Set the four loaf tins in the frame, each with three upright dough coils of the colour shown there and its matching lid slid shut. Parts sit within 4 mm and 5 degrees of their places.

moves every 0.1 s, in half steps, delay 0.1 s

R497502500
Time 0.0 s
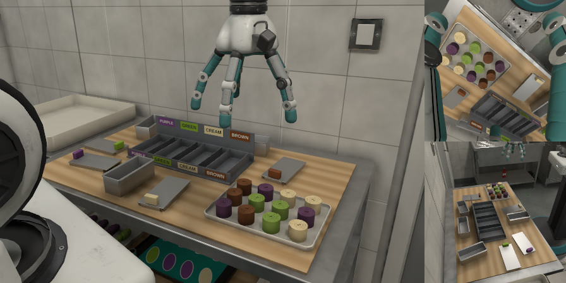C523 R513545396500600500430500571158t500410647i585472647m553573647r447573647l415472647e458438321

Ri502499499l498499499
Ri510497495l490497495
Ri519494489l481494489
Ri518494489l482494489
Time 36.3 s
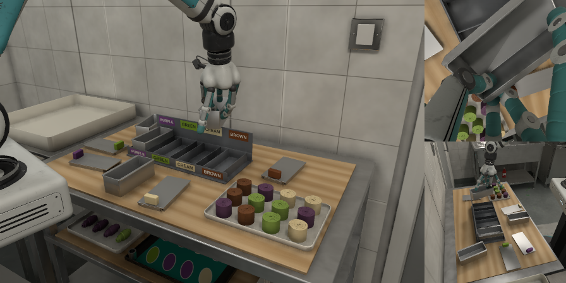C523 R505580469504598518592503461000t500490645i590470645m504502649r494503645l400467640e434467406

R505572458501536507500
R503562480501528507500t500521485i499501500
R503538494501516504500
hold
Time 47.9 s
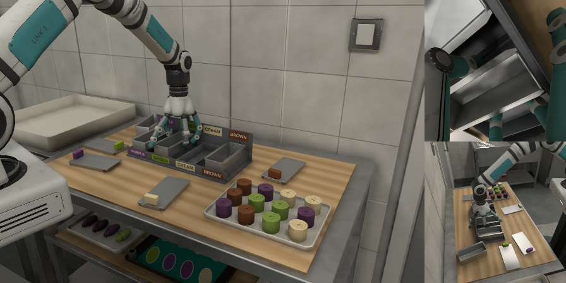C523 R472610514499600494583497445059t500462646i590471645m522530646r479531646l396467636e434492442

Rm501501500r499501500l500500501
Rl501500500
Rt500500499m501501500r499501500
Rt500498500m502502500r498502500l499500499
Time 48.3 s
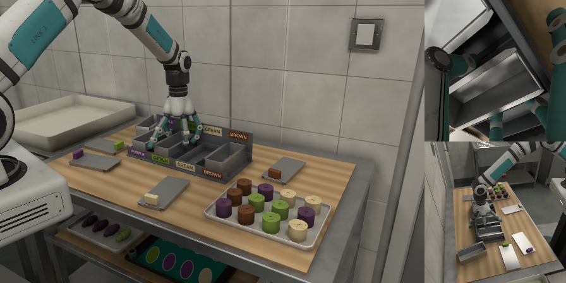C523 R472610514499600494583497445063t500460647i590471645m523532646r479533646l396467636e434491442

Rt500493500i508498496m505506500r494506500l498499498
Rt500491500i513496492m506508500r493507500l495498497
Rt500494500i516495489m504506500r495505500l495498497
Rt500500501i514495489m500501500r499501500l495498496
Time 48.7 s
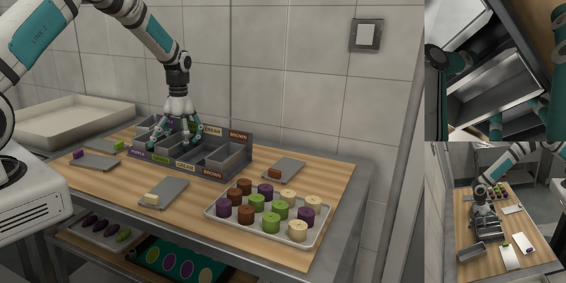C523 R472610514499600494583497445079t500452646i598468640m528538647r473538647l392465633e434491442

R503488500t500499500i510496492m501501500r499501500l497499497
R503466500r499501500l498499498
R503438500i504499497m501501500
R500418503503498500500
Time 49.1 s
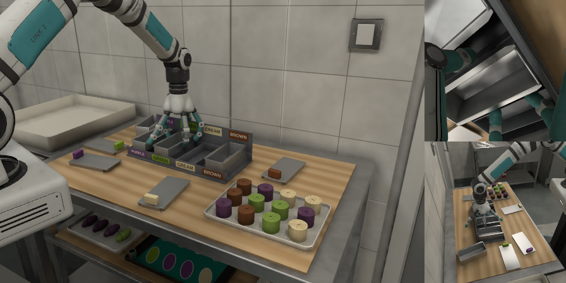C523 R472603514499600494583497445082t500450646i611464631m529540646r471540647l389464631e432488440

R489414523506494500500
R474426550507490499500i501500499
R461450577507488499500
R453472591508488500500
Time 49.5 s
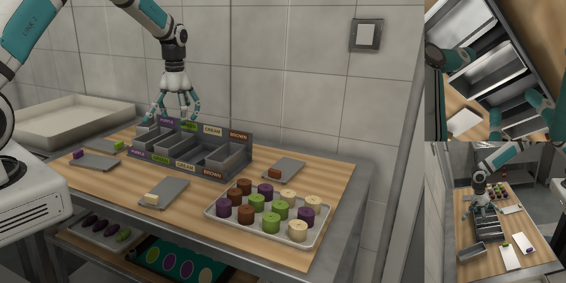C523 R468588522501600498586499449083t500450646i612464629m529540646r471540647l387464629e428485439

R450490597508488500500
R450498597508488497500
R450502597508488497500
R449504595510488498500
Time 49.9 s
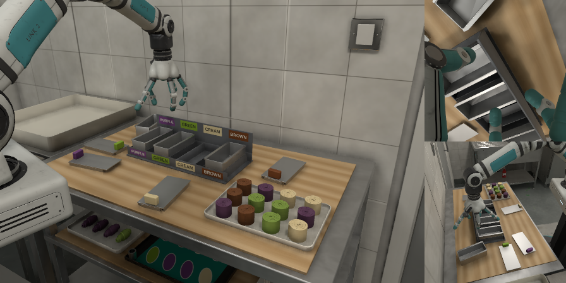C523 R457585543502600504590500457083t500450646i613464629m529540646r471540647l387464629e424494449

R452510592510488498500
R454518590510488498500
R463530573508490497500
R476540547508494497500
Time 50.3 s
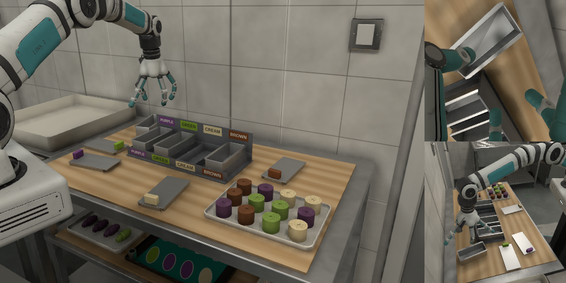C523 R446589565503599511594501466083t500450646i613464629m529540646r471540647l387464629e420511459

R489532523507496499500
R499514504503498500500
hold
hold
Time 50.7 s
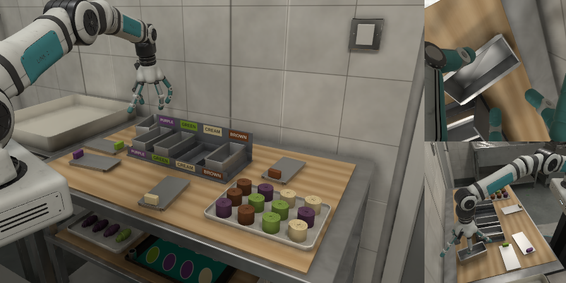C523 R444593568504599513595501467083t500450646i613464629m529540646r471540647l387464629e420514461

hold
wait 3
R501500496
hold
hold
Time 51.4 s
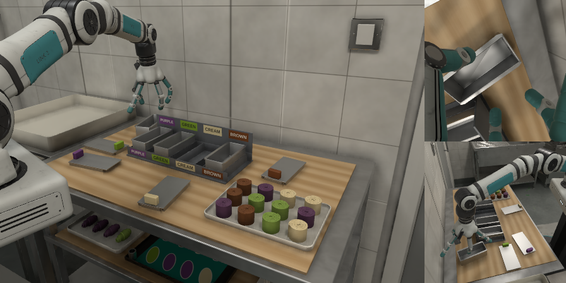C523 R444593568504599513595501467083t500450646i613464629m529540646r471540647l387464629e419513460

R501506499
R501534496
R500562494
R500572494
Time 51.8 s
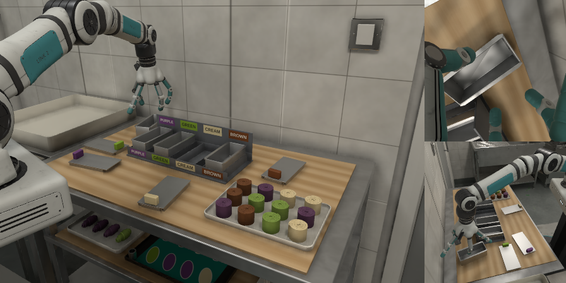C523 R444597567504599513595501467083t500450646i613464629m529540646r471540647l387464629e420515461

R500564497t500501500m499499500r501498500
R501550499t500505500m497496500r503496500
R501536499
R503518497t500505500m497496500r503496500
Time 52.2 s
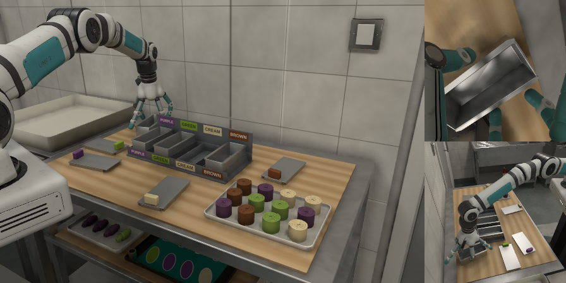C523 R443610567504599513595501467078t500453646i613464629m528538647r473538647l387464629e420520463

Rt500505500m497496500r503496500
Rt500505500m497496500r503496500
Rt500504500m497496500r503496500
Rt500499500m497496500r503496500
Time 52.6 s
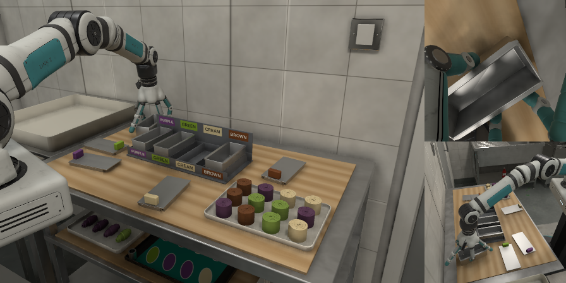C523 R443611567504599513595501467067t500458647i613464629m525534647r476533647l387464629e420520463

Rm500501500r503496500
Rt500503499m499498499r501498499
Rt500511497i496501503m496494498r503495498l502500502
Rt500517495i494502505m492489496r505491496l505501505
Rt500517495i494502505m492488496r507489496l507502506
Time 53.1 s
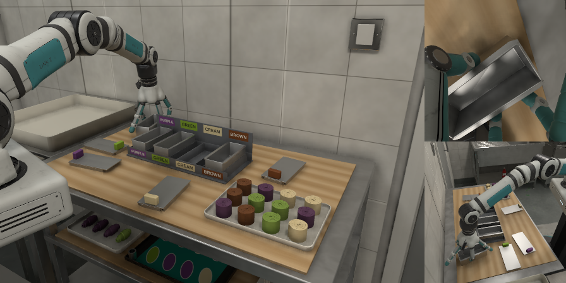C523 R444611567504599513595501467062t500460646i611464631m522532646r478531646l388464630e420520463

Ri494502505r507488496l508503506
Ri494502505l508503506
R501490499i494502504m495488496r504487496l508502506
R501468499i494502504l508502506
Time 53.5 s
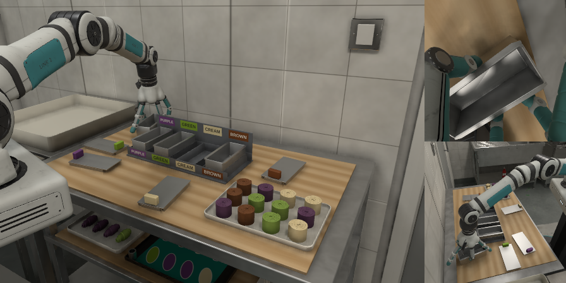C523 R443611567504599513594501467059t500462646i604467637m521531646r481531646l392465634e420520463

R503440500i493502504
R501418499i493502504r502487496l504501503
R506402491
R513398481499504501500i495501503m496488496r502486496
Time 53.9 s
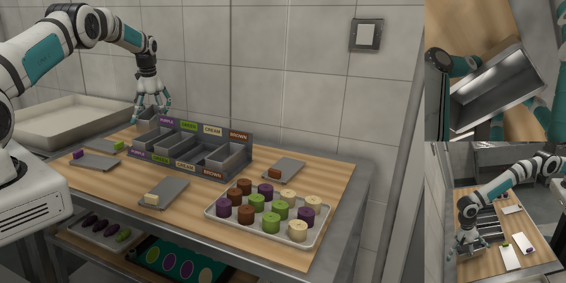C523 R443597567504599513595501467059t500462646i596469641m521531646r481531646l396467637e419512460

R529410461494506503500
R545434437494508503500i496501502
R556458420494508503500i496502502r501486495
R561478412494508503500
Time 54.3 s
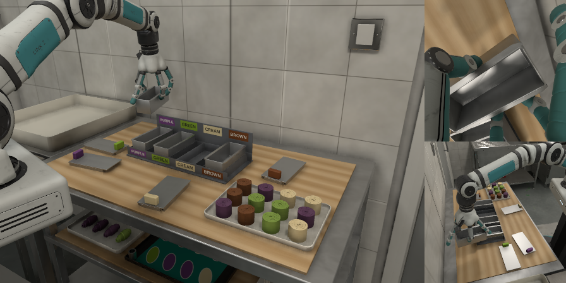C523 R450580557503599511593501463058t500462646i591470644m521531646r481531646l396467637e422497452

R565492410494508503500m497487496
R565498410494508503500
R565500410494508503500
R565502410494508503500
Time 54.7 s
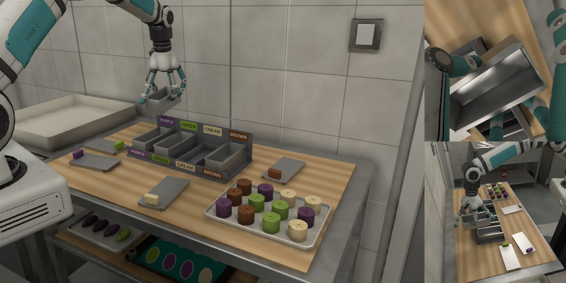C523 R463579538502600507591502458058t500461646i589471645m521531646r481530646l396467637e427486441

R565500410493508501500m498487497r500485496
R564500412493508501500
R564502412494508503500
R565508410494508503500
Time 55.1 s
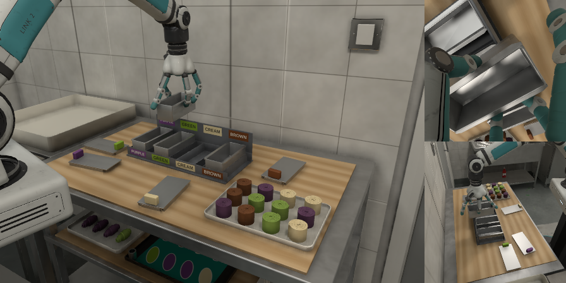C523 R476579519500600503588501452058t500461646i589471645m521530646r480530646l396467637e431479432

R563520416493508501500
R554536424493508501500
R542550443493506501500r499485495
R527554467496504501500
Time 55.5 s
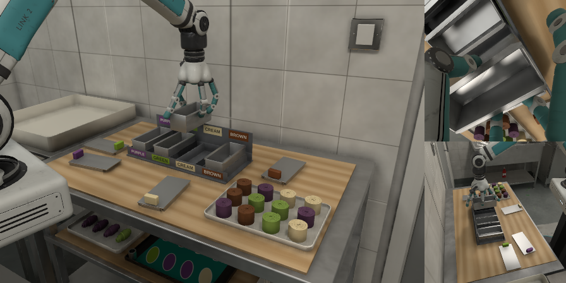C523 R488584501499600499585501447058t500461646i589471645m521530646r480530646l396467637e436478427

R513542487497504500500
R506520497
hold
Rm499487497r498485496l504501503
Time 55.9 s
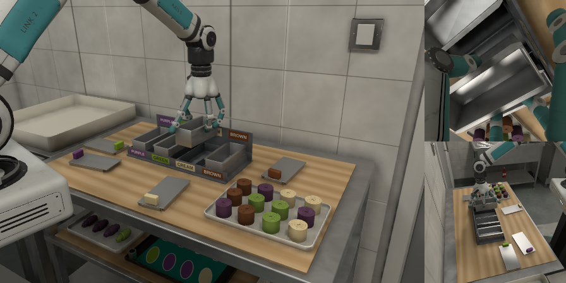C523 R490591498499600498584500445058t500461646i589471645m521530646r480530646l396467637e438480428

hold
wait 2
R501502501
hold
Rm500487496r497484495
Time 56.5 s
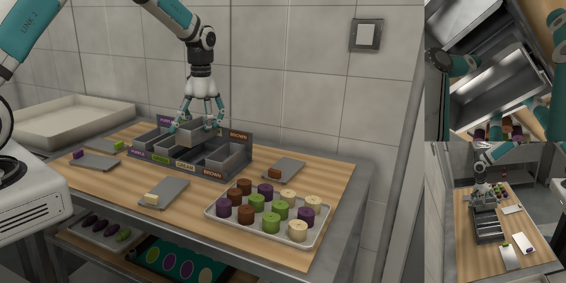C523 R490591499499600498584500445058t500461646i589471645m521530646r480530646l396466637e438480428

hold
hold
R504512501
R504528504m501488497
R507540507497502503500
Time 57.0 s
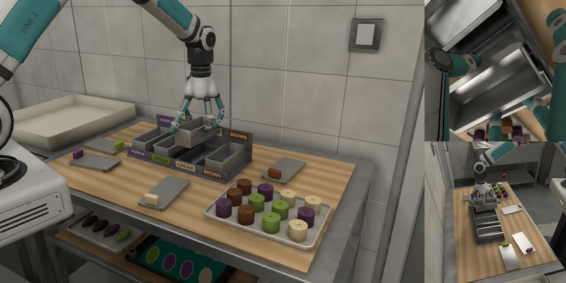C523 R490593499499600498584500445058t500461646i589471645m521530646r479529646l396466637e438482429

R509544511494502503500
R509540508494500503500
R506532506
R506522503
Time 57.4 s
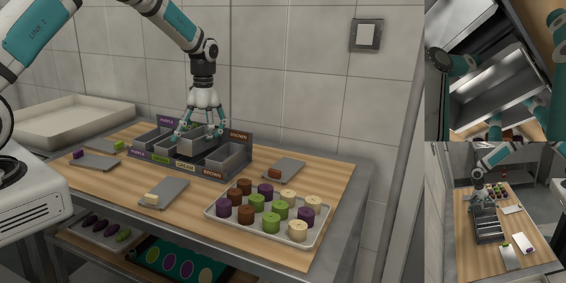C523 R491602501497600494584499445058t500461646i589471645m521530646r479529646l397466637e442488434

R506518503m502488497r497485495
R503520500504500499500
R500522497507500496500
R499520496508500494500
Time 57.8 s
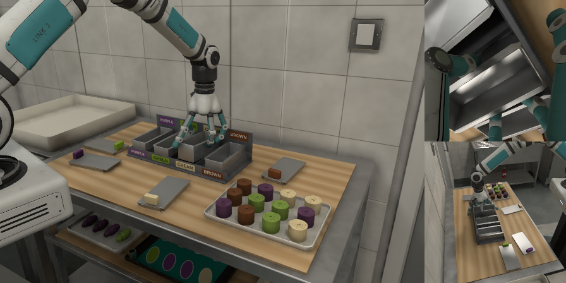C523 R492606501498600496584499445059t500461646i589471645m521530646r479529646l396467637e442488434

R499518496507500496500
R500514497506500497500
R500510497t500512496m502491498r502491497l501500501
R501504499t500504499m501497499r499496499
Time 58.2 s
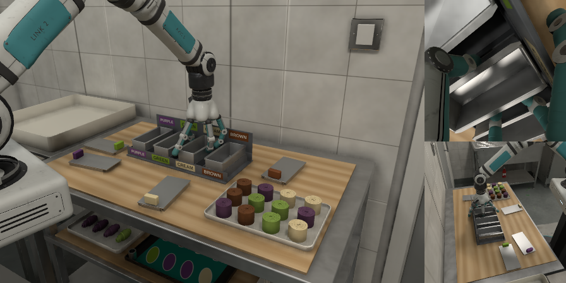C523 R491609500502600501584499446059t500460646i589471645m521530646r479529646l396467637e441487433

R503498500501502501500t500499500m500501500r499500500l501500500
Rr499500500l501500500
Rm501500500r499500500l499500500
Rt500500499m501500500r499500500
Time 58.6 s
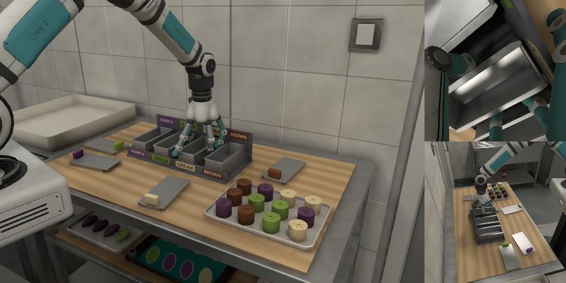C523 R491609500501600501583500445062t500458647i589471645m522531646r479531646l398467638e441487433

Rt500498500i501499499m503502500r497502500l498499498
Rt500493500i509497496m506507500r493507500l496498497
Rt500491500i513496493m508509500r491509500l493497495
Rt500493500i516495490m506507500r494507500l493497494
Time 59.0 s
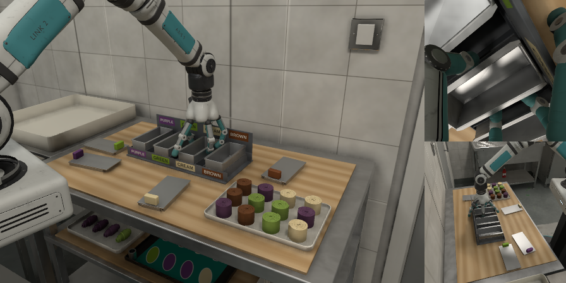C523 R491609500501600501583500445073t500453647i594470643m526536646r474535647l394466636e441487433

Rt500499500i512496491m502503500r498503500l495498495
R501494499t500504500i512496491m497497500r503497500l496499496
R501474499t500508500m495493500r505493500
R504456496500496500500t500510500m493491500r507491500
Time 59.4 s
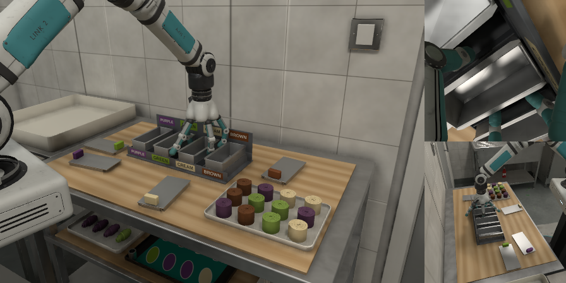C523 R491608500501600501583500445080t500452647i610464632m528538646r472538647l390464632e441486432

R507444487500488500500t500511500m493491500r507490500
R512448467500478500500t500511500m493491500r507491500
R521462436497464500500t500502500m499499500r501498500l497499497
R529478413497452500500t500507498i497501502m497495499r504495498l499499499
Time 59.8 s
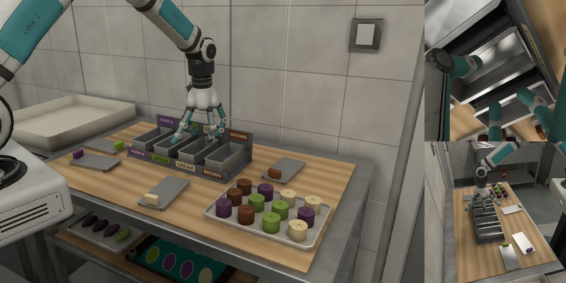C523 R493597495501600502589499455053t500465647i613464629m520528646r480528647l390465632e439479425

R534490402499446501500t500502500i500500499m499499500r501498500l497499497
R536498398499446501500t500502500i501500499m499499500r501498500
R534502396497446500500t500506498i499500502m496495498r504495498l499500499
R533502398499446499500t500501500i501499499m499499500r500500501l497499497
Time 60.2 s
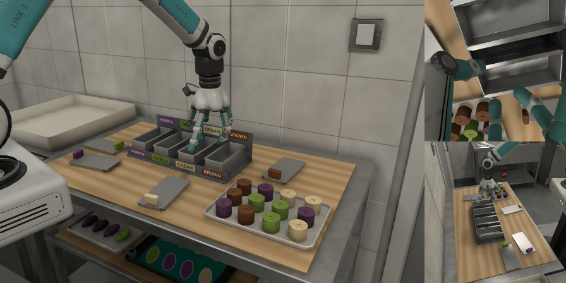C523 R499594474501600501600499493048t500468646i612464629m519527646r481525646l390464632e439473415

R534502396500446500500t500503499i499500501m498498499r502498499l498499498
R536502398499444501500t500497501i501499499m502502501r499502501l497499497
R536502398497444500500t500498501i501500499m501501501l496499496
R534502399497446500500
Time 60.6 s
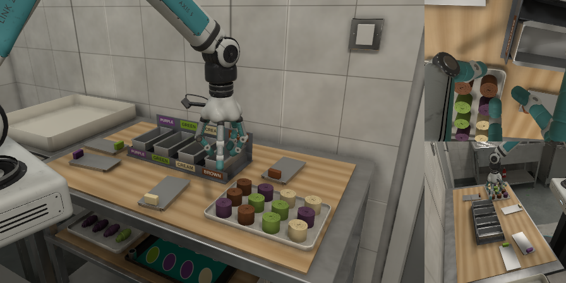C523 R506594452500600501594499533044t500469646i612463630m518525646r483524646l390464632e440469405

R534504396497446500500
R534504399497446500500
R534506402499448499500
R529512413500452500500
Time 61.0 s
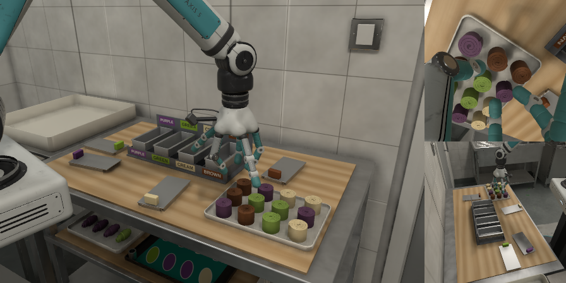C523 R512594430500600501574499567047t500468646i612464629m519526646r482525646l389464631e442468397

R523520433499462501500
R517522457497474500500
R510514482497486500500
hold
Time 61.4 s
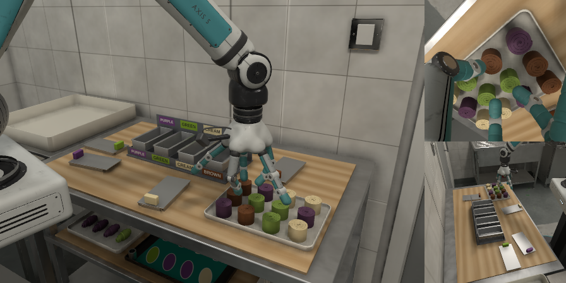C523 R516598417500600500555500584047t500468646i612464629m518526646r482525646l389464631e445469394

hold
R504528499
R506554497
R504564499
